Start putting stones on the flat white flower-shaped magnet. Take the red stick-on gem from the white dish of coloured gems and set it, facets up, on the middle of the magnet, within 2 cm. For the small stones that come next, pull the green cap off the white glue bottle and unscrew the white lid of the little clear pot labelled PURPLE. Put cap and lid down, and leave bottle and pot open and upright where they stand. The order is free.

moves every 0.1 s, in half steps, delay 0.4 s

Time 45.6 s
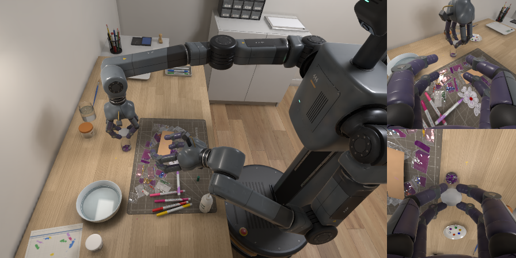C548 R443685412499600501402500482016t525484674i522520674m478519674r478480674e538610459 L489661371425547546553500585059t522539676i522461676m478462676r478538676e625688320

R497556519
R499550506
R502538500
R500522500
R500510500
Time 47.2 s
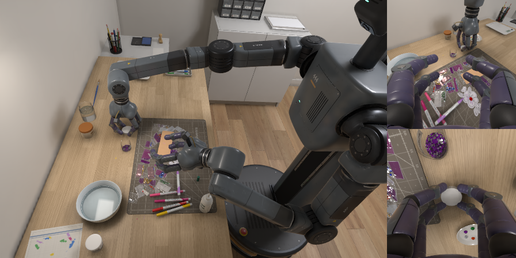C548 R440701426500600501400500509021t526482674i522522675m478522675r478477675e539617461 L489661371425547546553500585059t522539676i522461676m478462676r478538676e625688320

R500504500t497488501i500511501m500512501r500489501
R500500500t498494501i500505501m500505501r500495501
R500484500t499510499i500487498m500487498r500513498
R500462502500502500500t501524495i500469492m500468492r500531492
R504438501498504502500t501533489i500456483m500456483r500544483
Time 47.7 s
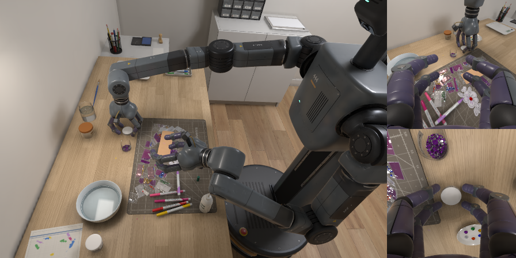C548 R441701426500600501400500509054t523463675i522536675m478536675r478464675e539617461 L489661371425547546553500585059t522539676i522461676m478462676r478538676e625688320

R509426503497506507500t501496501i500508502m500507502r500492502
R517434505496510511500
R523450506494516513500i500528510
R529458505493518516500r500489503
R534454506489522520500r500497501
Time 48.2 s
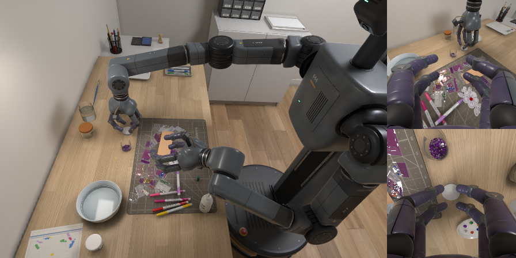C548 R441692426498600500401498511000t522487669i522505666m478507667r478493667e539612470 L488661370425547546553500585059t522539676i522461676m478462676r478538676e625688320

R538452507490524522500
R540452507490524522500
R540454505489524520500
R536456506489524520500
R531462504491520518500
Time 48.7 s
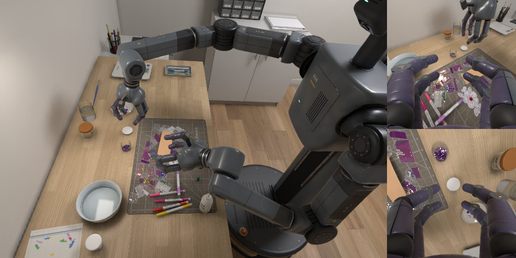C548 R448678428481598496406483528048t523467675i522533676m478533676r478466676e546605496 L488661370425547547553500585059t522539676i522461676m478462676r478538676e625688320

R525472502494514513500
R514480501496508509500
R506492501498504502500
hold
hold
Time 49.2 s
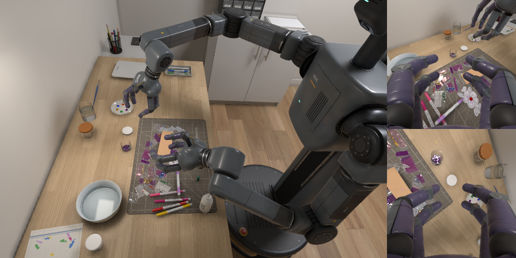C548 R457666429461592493419469549048t523466675i522534676m478533676r478466676e555601511 L489661371425547547553500585059t522539676i522461676m478462676r478538676e625688320

hold
hold
hold
hold
hold
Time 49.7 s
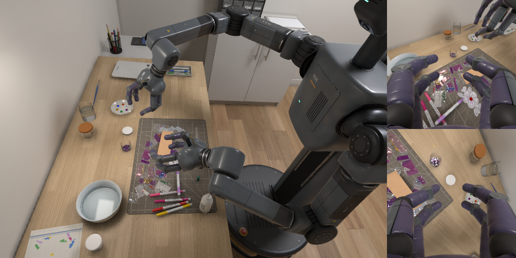C548 R458664429458591494421467552048t523466675i522534676m478533676r478466676e556601512 L488661371425547546553500585059t522539676i522461676m478462676r478538676e625688320

hold
hold
hold
hold
hold
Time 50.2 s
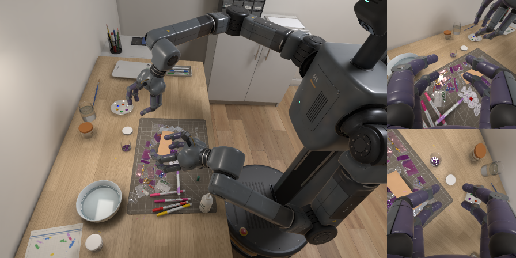C548 R458664429458591494421467551048t523466675i522534676m478533676r478466676e556601512 L488661371425547546553500585059t522539676i522461676m478462676r478538676e625688320

hold
hold
hold
hold
hold
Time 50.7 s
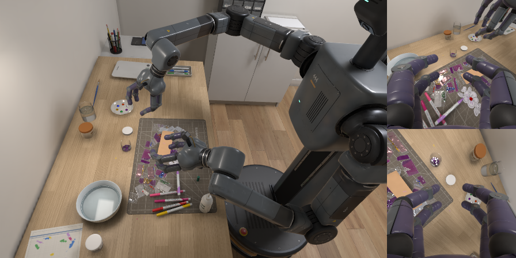C548 R458664429458591494421467551048t523466675i522534676m478533676r478466676e556601512 L488661371425547546553500585059t522539676i522461676m478462676r478538676e625688320

done
